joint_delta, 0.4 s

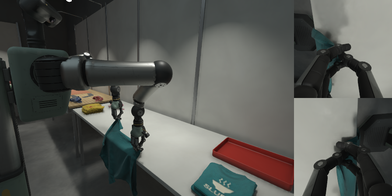R joints 94 35 -123 110 -60 -9 -18, 463 -184 53, 3 0 -100, -100 0 -3, 0, tips 0 2 141, 23 -6 142, 0 16 150, -23 -6 142. L joints 108 27 -127 105 -57 3 -16, 528 158 129, 8 0 -100, 100 -1 8, 0, tips 0 -2 142, 23 8 141, 0 -16 149, -23 7 141. Torso joints 788. Base. Camera -25 -783 533, 66 72 -22, 74 -67 1

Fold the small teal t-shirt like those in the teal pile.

R492494500475514488486500t500512493i500500500m500477491r500499499 L458488508432516470454500t500485490i500500499m500521492r500499500 T502 B500500500
